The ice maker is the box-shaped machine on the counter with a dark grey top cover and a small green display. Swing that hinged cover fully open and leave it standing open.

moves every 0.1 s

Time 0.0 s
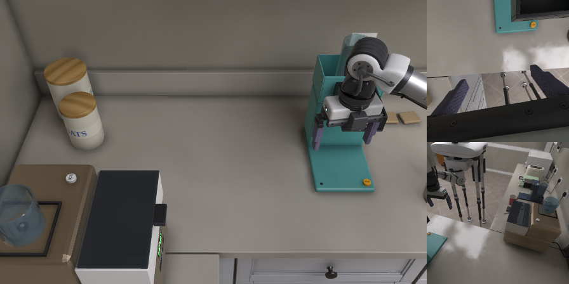C547 R570680414499600500599501515110e643650368

hold
R498500499501499501500
R496500498502498502500
R491500496504495503500
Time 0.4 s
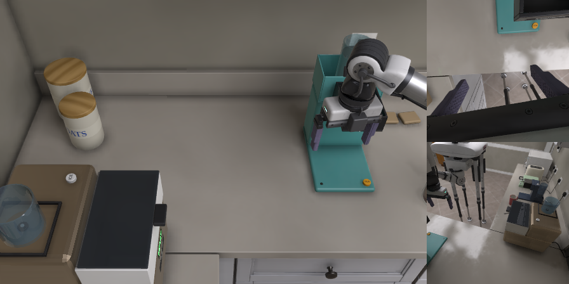C547 R569680413498600502599502517110e644650368

R485500494506493505460e506506501
R479501490508490508460e508511503
R474502487510488510460e510515505
R471502484511486510500e508522509
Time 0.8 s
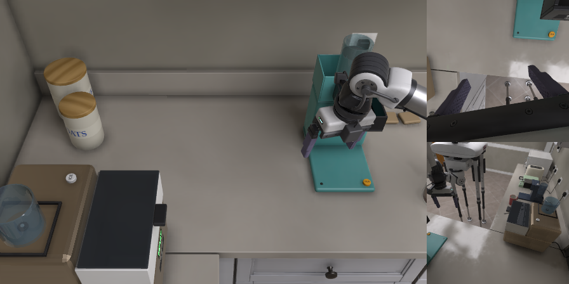C547 R560680409486598513594509532096e647653369

R469503482512486511460e506523510
R468505480512486511460
R468505479512486511460
R467505478511486511460
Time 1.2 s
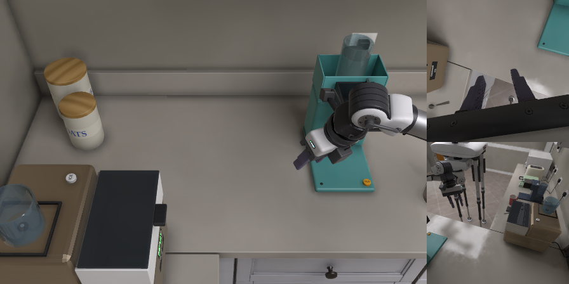C547 R548682401468592524584516551038e649661372

R466506478511486511460
R465508478511486511469
R464508477511486511500
R463509476511486511500
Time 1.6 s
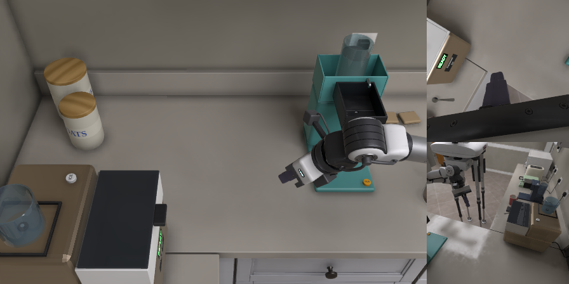C547 R534685392450581530570518569000e649667375

R461510477512486511500
R460510477512486510500
R458511478512486510500
R457511479511486511500
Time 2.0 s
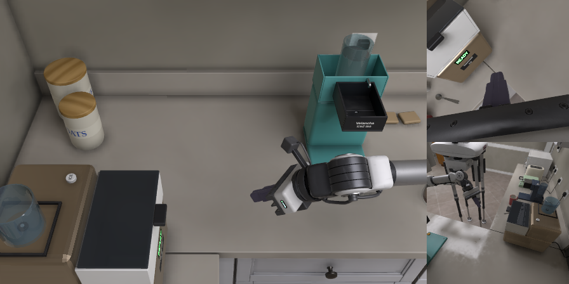C547 R517689383433568531553514584000e644672378

R456513479511486511500
R454513481511486511500e476523512
R453513482512487511500e470524511
R454513485511488510500e470524510
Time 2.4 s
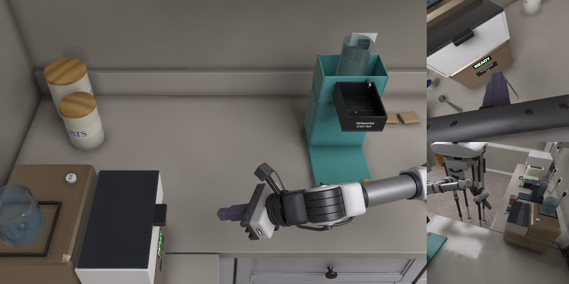C547 R499694375419552526535507594000e634680383

R458512487510489509500
R467509492507491507500
R478506495505494505500
R489503498503497503500
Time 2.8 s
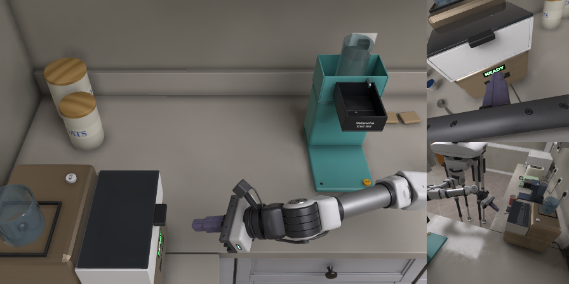C547 R487697371412543521524500597000e624687385

R496501500
hold
hold
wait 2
R496499500
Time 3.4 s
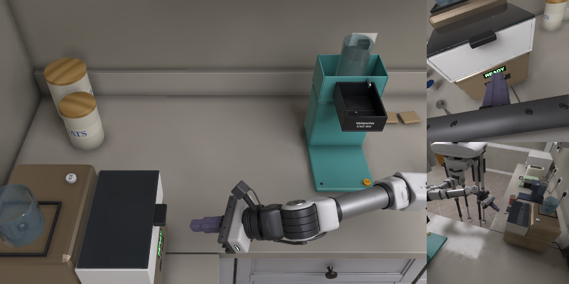C547 R487697371412542521523500597000e624688385

R491498499
R484496498
R479496498500499500500
R477497501
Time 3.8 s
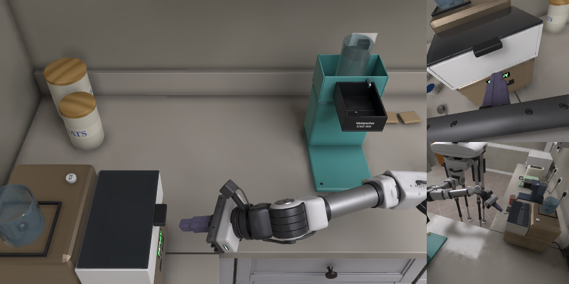C547 R480696371412542520523500597000e618686385

R478498503
R482497503
R485495502
R489491502
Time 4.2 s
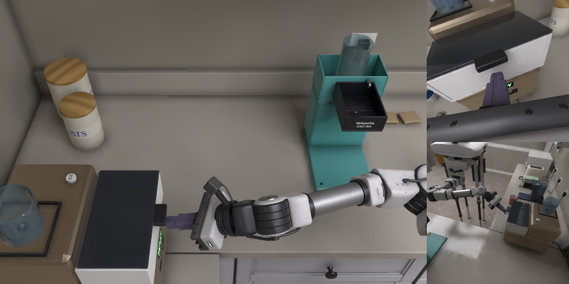C547 R473695372412542520522500597000e611685385

R492488502
R496484502
R499482501
R498474501500500500500e497488498
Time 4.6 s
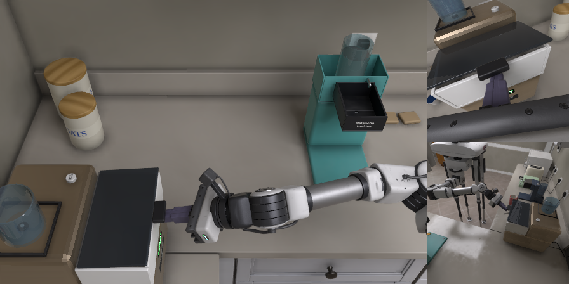C547 R472688372412542520522500597000e609681384

R495468500
R490461500
R486459500
R480459500
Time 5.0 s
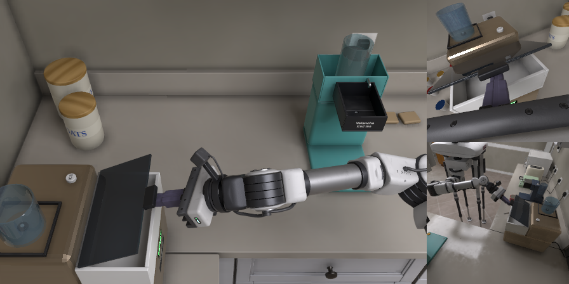C547 R467673372412542520522500597000e605674382

R476461500
R471465500
R468469500
R465474500
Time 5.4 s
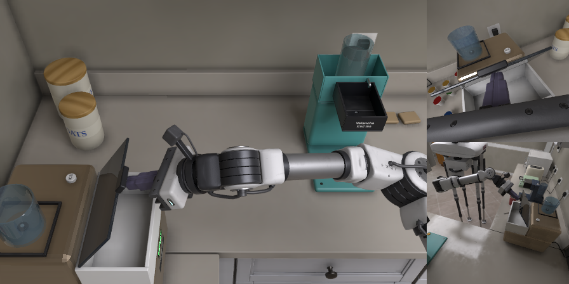C547 R456660372412543520522500597000e593666378

R464479500
R468486500
R474491500
R481495500
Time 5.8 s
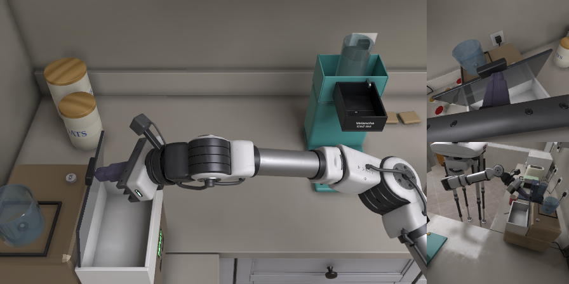C547 R444654373412543520523500597000e580663372

R486497500
R491498499
R493499499
hold
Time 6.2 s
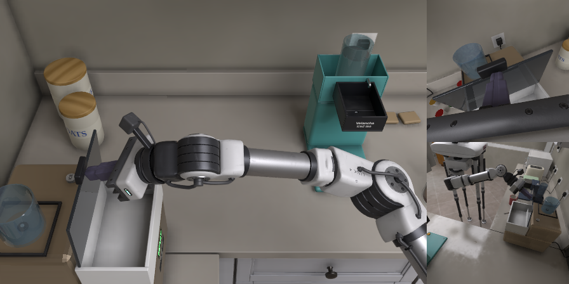C547 R441654373412542521523500597000e576662369

hold
hold
R498501501
hold
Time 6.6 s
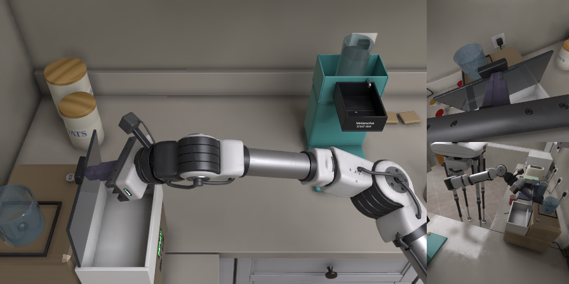C547 R441653372412542520523500597000e576662369

R501501500
R506501498
R517500496500500500540e515501508
R530498493500500500540
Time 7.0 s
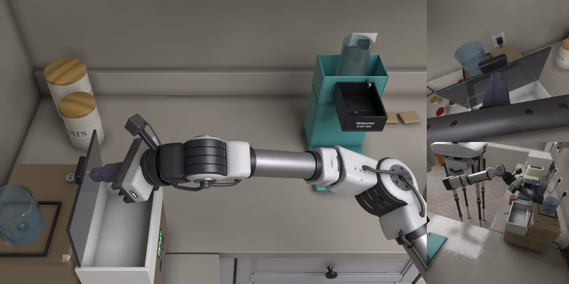C547 R445654371412542521523500597000e579662371

R541497492500500500540
R545497490500500500540
R546497489500500500540
R544498489499500499540
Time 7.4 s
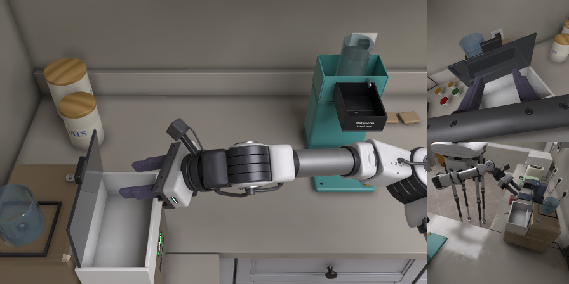C547 R462652367411542521523500597058e594661376

R537498492499500499540
R526498494500500500540
R515499497500500500530
hold
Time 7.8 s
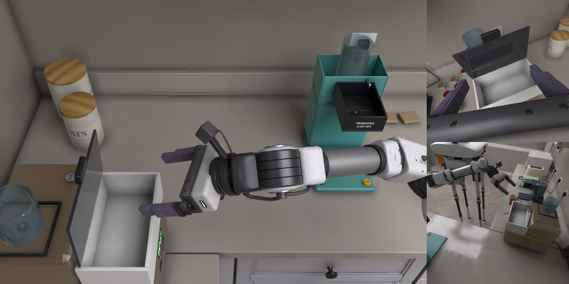C547 R472652365412542521523500597110e604660378

hold
hold
hold
hold
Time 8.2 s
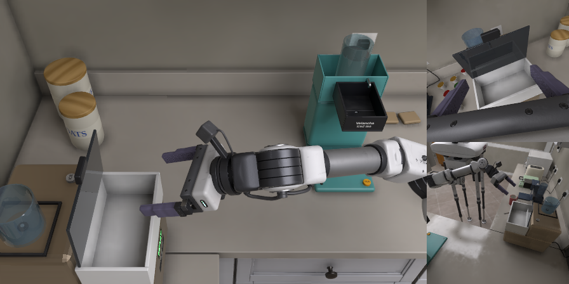C547 R472652365412542520523500597110e604660378

hold
hold
hold
hold
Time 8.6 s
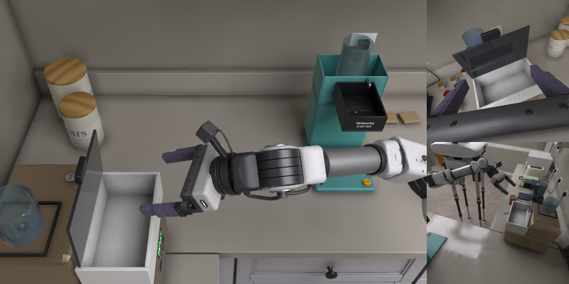C547 R472652365412542520523500597110e604660378

done
